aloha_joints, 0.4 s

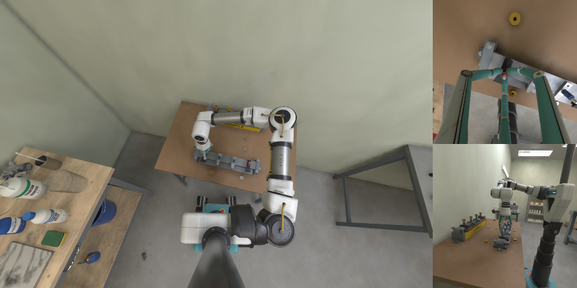R joints 104 13 -111 99 -80 70 13, 420 79 78, 0 0 -100, -37 -93 0, 11, tips 0 -13 199, 9 5 199, -11 6 199. Torso joints 373. Base. Camera 60 -3 1025, 41 1 -91, 2 -100 0
[1.823, 0.225, -1.942, 1.727, -1.397, 1.224, 0.235, 0.06, 0.000, -0.013, 0.199, 0.009, 0.005, 0.199, -0.011, 0.006, 0.199, 0.373, 0.000, 0.000, 0.000]

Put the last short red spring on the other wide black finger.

[1.832, 0.231, -1.935, 1.731, -1.387, 1.233, 0.231, 0.09, 0.000, -0.014, 0.199, 0.011, 0.007, 0.199, -0.013, 0.007, 0.199, 0.373, 0.000, 0.000, 0.000]
